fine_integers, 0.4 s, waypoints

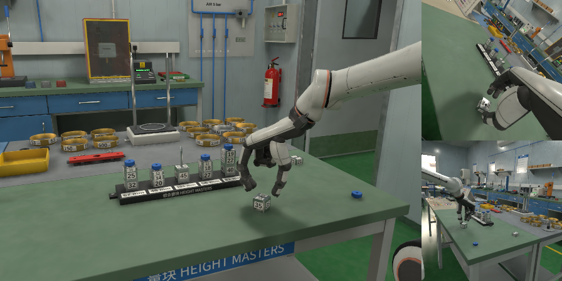R 478 91 845, -1 0 -100, 83 55 0, 50, tips 21 31 177, 34 102 178, 9 102 178, -14 58 94, -30 56 85. Base. Camera -243 532 1219, 89 -36 -29, -38 -93 1
47797,9127,84528,-14861,-27593,-7,4978,2095,3100,17650,3355,10205,17782,904,10213,17795,-1431,5751,9416,-3004,5561,8459,0,0,0

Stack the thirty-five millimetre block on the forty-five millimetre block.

47770,9282,82580,-14860,-27590,-7,5009,2101,3189,17651,3352,10184,17778,902,10218,17791,-1435,5749,9410,-2991,5550,8427,1,-14,-2
